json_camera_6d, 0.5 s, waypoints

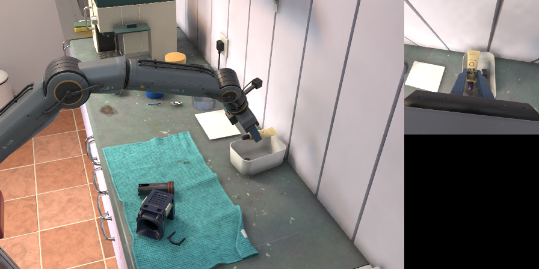R 171 -1 1454, 38 49 78, 40 68 -62, 29. Camera 943, 1 -82 -58
{"arm": {"position": [0.171, -0.001, 1.454], "rotation": [0.835, -0.547, -0.063, 0.396, 0.676, -0.621], "gripper": 0.029}}

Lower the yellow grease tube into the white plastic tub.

{"arm": {"position": [0.170, 0.042, 1.486], "rotation": [0.835, -0.547, -0.063, 0.397, 0.676, -0.621], "gripper": 0.019}}
